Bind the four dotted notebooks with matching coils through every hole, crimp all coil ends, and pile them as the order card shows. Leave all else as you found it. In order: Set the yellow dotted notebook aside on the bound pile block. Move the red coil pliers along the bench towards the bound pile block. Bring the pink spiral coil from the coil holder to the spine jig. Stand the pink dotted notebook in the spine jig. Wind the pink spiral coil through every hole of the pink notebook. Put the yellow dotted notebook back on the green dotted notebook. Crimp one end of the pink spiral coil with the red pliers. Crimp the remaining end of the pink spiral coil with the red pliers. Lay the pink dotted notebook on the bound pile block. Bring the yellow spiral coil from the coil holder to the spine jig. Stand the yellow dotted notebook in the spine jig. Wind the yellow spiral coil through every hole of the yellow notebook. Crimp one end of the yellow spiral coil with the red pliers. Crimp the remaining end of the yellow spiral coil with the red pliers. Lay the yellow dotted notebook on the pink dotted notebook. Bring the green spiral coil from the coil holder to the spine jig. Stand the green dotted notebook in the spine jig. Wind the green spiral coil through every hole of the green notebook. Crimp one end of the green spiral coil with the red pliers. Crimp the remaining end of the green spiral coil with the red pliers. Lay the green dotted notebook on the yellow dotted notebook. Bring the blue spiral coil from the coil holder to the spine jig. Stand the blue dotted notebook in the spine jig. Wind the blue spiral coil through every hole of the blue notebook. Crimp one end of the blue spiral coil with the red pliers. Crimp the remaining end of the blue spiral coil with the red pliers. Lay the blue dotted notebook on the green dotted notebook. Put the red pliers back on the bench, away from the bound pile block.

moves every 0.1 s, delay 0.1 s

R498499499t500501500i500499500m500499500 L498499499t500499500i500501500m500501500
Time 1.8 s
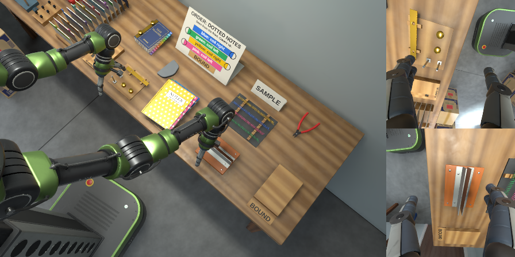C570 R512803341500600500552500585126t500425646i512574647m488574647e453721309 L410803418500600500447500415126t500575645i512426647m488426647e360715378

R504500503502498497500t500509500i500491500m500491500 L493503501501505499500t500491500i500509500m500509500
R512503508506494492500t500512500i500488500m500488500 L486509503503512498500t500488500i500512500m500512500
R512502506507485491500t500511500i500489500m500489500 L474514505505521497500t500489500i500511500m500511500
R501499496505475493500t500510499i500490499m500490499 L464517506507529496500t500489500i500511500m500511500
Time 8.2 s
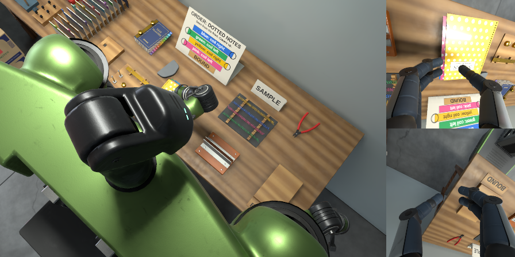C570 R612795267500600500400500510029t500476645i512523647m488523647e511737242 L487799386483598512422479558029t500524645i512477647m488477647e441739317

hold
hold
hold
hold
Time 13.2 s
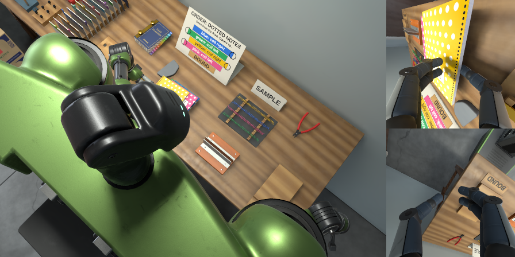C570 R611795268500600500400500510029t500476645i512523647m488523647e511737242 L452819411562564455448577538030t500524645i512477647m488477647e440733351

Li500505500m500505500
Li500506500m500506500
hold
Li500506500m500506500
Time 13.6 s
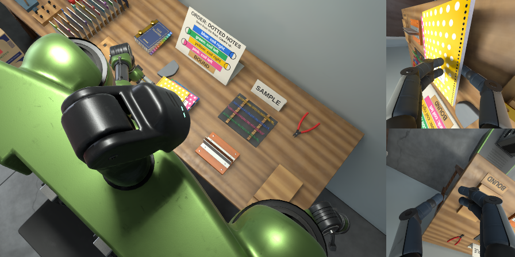C570 R611795268500600500400500510029t500476645i512523647m488523647e511737242 L453819410562564455448577538026t500524645i512481647m488481647e440733351

Li500506500m500506500
Li500506500m500506500
Li500506500m500506500
Li500506500m500506500
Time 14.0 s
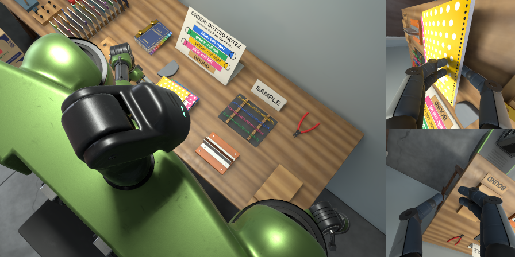C570 R611795268500600500400500510029t500476645i512523647m488523647e511737242 L453819410562564455448577538020t500524645i512487647m488487647e440733351

Li500506500m500506500
Li500506499m500506499
Lt500493498i500505497m500505497
L500500499t500484494i500510494m500510494
Lt500476490i500516491m500516491
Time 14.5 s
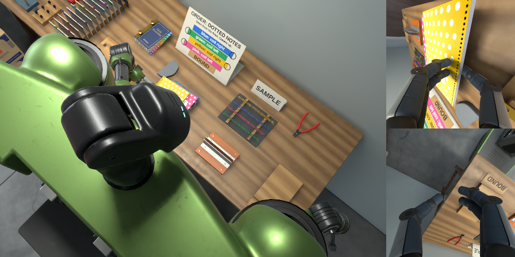C570 R611795268500600500400500510029t500476645i512523647m488523647e511737242 L453819410562564455448577538013t500523645i512493646m488493646e440733351

Lt500476490i500516492m500516492
Lt500478491i500517492m500517492
hold
hold
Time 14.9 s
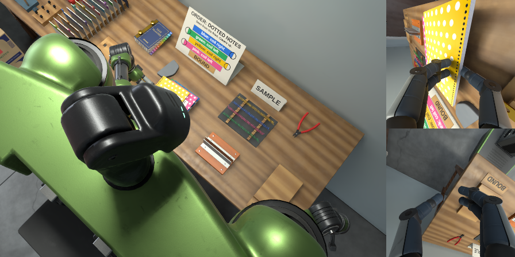C570 R611795268500600500400500510029t500476645i512523647m488523647e511737242 L453819410563563454449578537011t500521644i512493646m488493646e439733352

L502488498
L504475496502501502500
L508464493
L512460490
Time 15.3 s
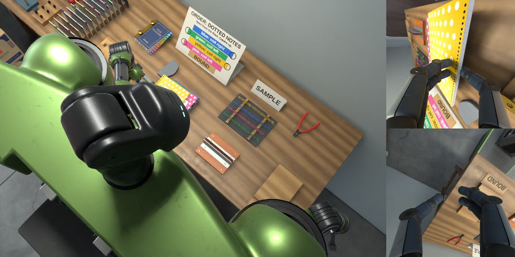C570 R611795268500600500400500510029t500476645i512523647m488523647e511737242 L454813410562564455449577538007t500518643i512494645m488494645e440735348

L515458487
L517457486i500516492m500516492
L514450487
L514445487500499500500
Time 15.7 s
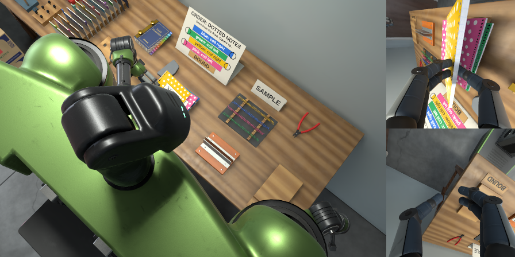C570 R611795268500600500400500510029t500476645i512523647m488523647e511737242 L459799406561565455448576539003t500516642i512496645m488496645e443737339

L522453479499497500500
L534467468498495499500
L544482458498494499500t500487495i500518490m500517490
L548490454498494498500
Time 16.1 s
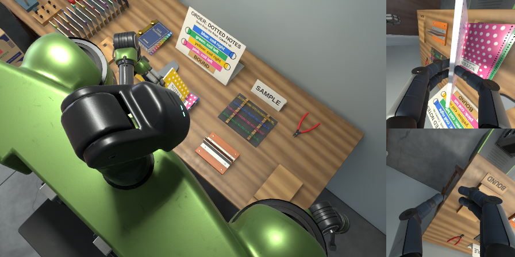C570 R611795268500600500400500510029t500476645i512523647m488523647e511737242 L468786398563565457446576536002t500514641i512495646m488495646e445739329

L549495452498494498500
L549497452497494498500
L548498453498494498500
L548499452498494499500
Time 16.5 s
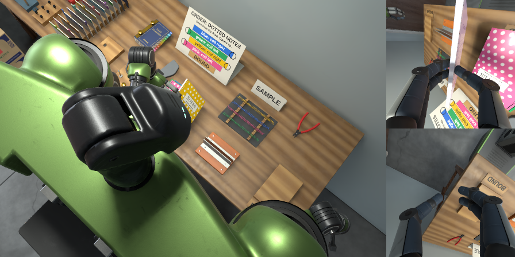C570 R611795267500600500400500510029t500476645i512523647m488523647e511737242 L485785382566564461444577530002t500514641i512495646m488495646e444739314

L548500452498494499500
L547501451498494498500
L547502451499494498500
L547503451499494498500t500487496m500518490
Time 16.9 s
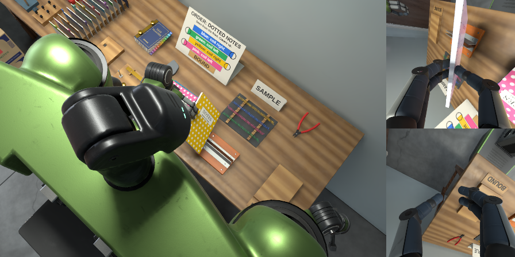C570 R611795268500600500400500510029t500476645i512523647m488523647e511737242 L502785366569563464443578525002t500514641i512495646m488495646e437737303

L547504451499494498500
L546506450499494498500
L546507450499494499500
L546507450500494499500
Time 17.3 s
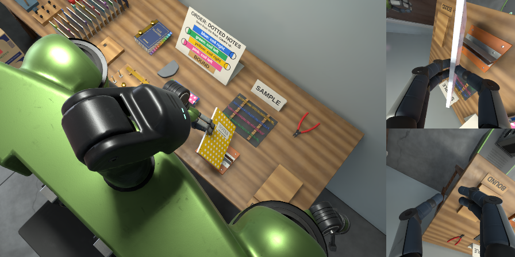C570 R611795267500600500400500510029t500476645i512523647m488523647e511737242 L518787350572562469442579521002t500515642i512496646m488496646e428736302

L546508450500494499500
L546509450500494498500
L545510450500494499500
L545511450500494499500
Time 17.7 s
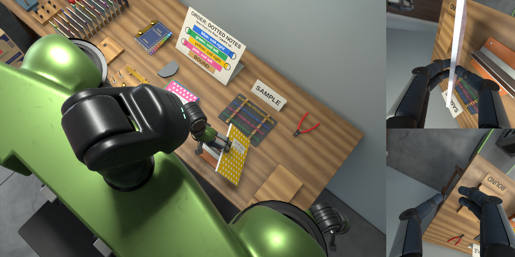C570 R611795267500600500400500510029t500476645i512523647m488523647e511737242 L533790333574562474441579517002t500515642i512496646m488496645e423736310

L546511450500493499500
L546512449500493499500
L546512449501493499500
L545513449501493500500
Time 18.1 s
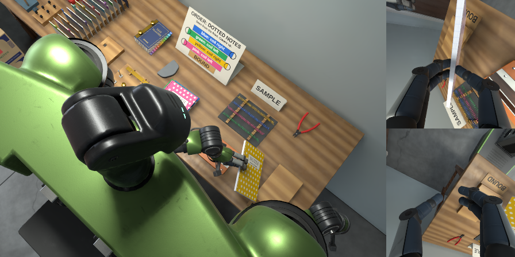C570 R611795268500600500400500510029t500476645i512523647m488523647e511737242 L548794317577562481440579512002t500515642i512496646m488496645e431738318

L545514449502493500500
L544514450501493500500
L538512456501493500500
L530510465501494500500
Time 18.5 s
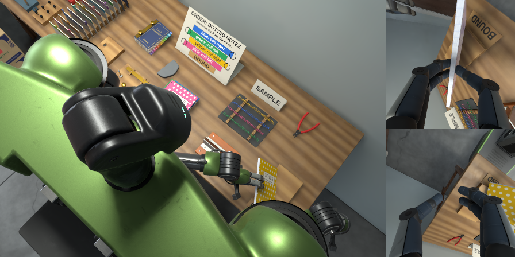C570 R611795267500600500400500510029t500476645i512523647m488523647e511737242 L563799301578562489438578509002t500515642i512496646m488496645e446739319

L518506478
hold
L501500497
hold
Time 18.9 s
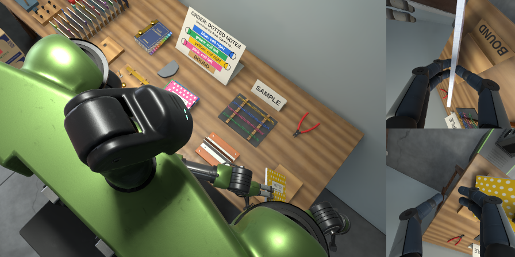C570 R611795267500600500400500510029t500476645i512523647m488523647e511737242 L568801296578562492438578507002t500516643i512496645m488496645e452739318

hold
hold
hold
hold
Lt500487496i500518490
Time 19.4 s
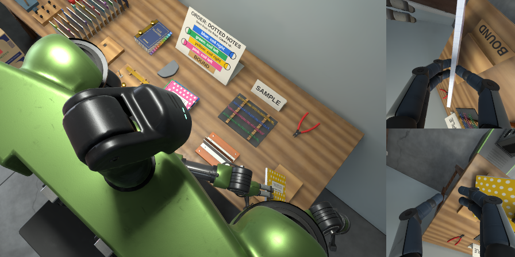C570 R611795267500600500400500510029t500476645i512523647m488523647e511737242 L568801296578562492438578507002t500516643i512496645m488496645e452739318

hold
hold
L501503510
L504507519t500485494
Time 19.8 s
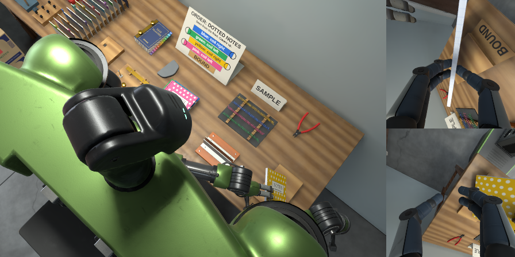C570 R611795267500600500400500510029t500476645i512523647m488523647e511737242 L568801296578562492438578507003t500517643i512497645m488497645e452739318

L506511528500500499500
L506513529
L501518526500500499500
L494523519
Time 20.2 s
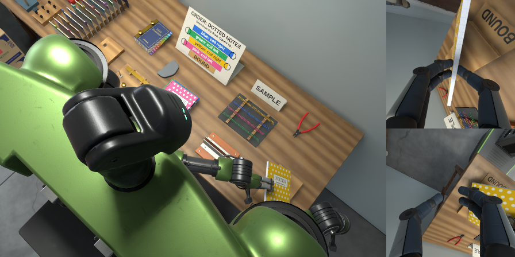C570 R611795267500600500400500510029t500476645i512523647m488523647e511737242 L570806305578562491439579507003t500517644i512498645m488497645e454739319

L487528512
L484530506t500483493i500514491m500515491
L485530503
L488528501500500500500t500486495i500509495m500510495
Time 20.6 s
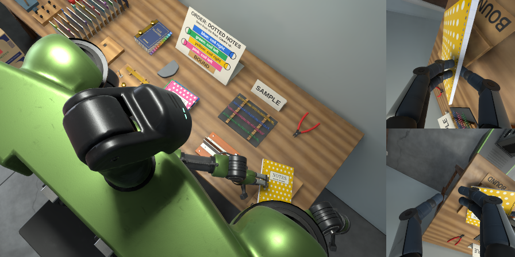C570 R611795267500600500400500510029t500476645i512523647m488523647e511737242 L566815308579561491439579507003t500520645i512499643m488499644e452739319

L492519500t500494498i500503499m500503499
L495510500t500499499i500499501m500499501
Lt500500499i500498501m500497501
Lt500501499i500496501m500496501
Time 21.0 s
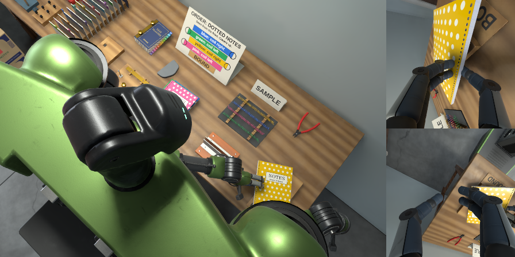C570 R611795267500600500400500510029t500476645i512523647m488523647e511737242 L565820309579561491439579507008t500523645i512498644m488498644e452739319

Lt500501499i500495500m500495500
Lt500501499i500496500m500496500
hold
Lm500499500
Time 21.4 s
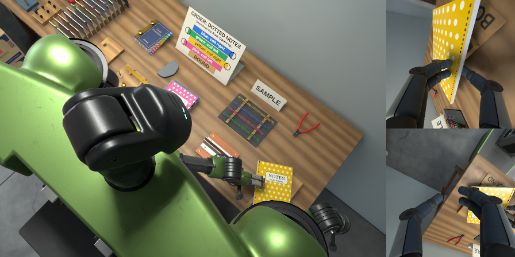C570 R611795267500600500400500510029t500476645i512523647m488523647e511737242 L565820309578561491439579507015t500525644i512493644m488493644e452739319

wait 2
L499502500500500504500t500503500i500489501m500489501
L498504501501500507500t500507501i500485502m500485502
L500504500501500511500t500509501i500485502m500485502
L502503500502500513500t500510500i500488501m500489501
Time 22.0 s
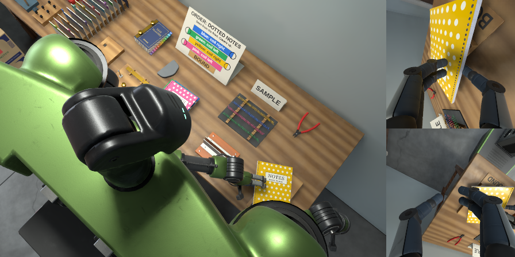C570 R611795267500600500400500510029t500476645i512523647m488523647e511737242 L564822309574566491434575508033t500531645i512481646m488481646e455739319

L504503499502500515500t500509500i500492501m500492501
L505505499502500516500t500510500i500492501m500492501
L506505499502500516500t500507500m500494500
L505506499502500516500t500503500i500493500m500493500
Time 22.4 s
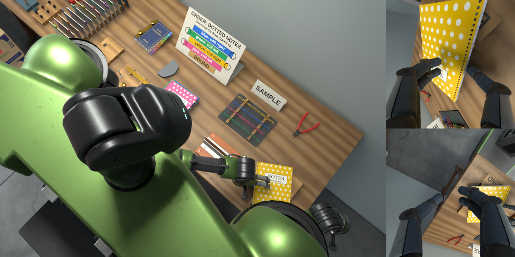C570 R611795267500600500400500510029t500476645i512523647m488523647e511737242 L566823309562578493422562509053t500542645i512472647m488472647e465737318

L505506499502500515500t500498500
L504507499502500514500t500497500
L498505499501500510500
L491503500t500499501
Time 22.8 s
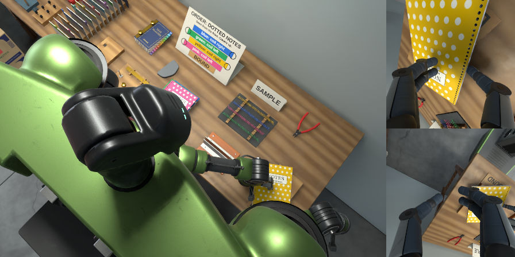C570 R611795267500600500400500510029t500476645i512523647m488523647e511737242 L567825308548588495413548510054t500538645i512467646m488467647e477733317

L484500500
L482497501
L485493500t500503501
L491489500t500502500
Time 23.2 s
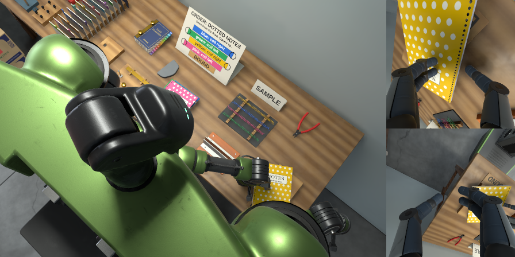C570 R611795267500600500400500510029t500476645i512523647m488523647e511737242 L562825309546589495412547510054t500538646i512467646m488467647e472735317

Lt500499500
Lt500496499
L499498500
L499499500t500497500
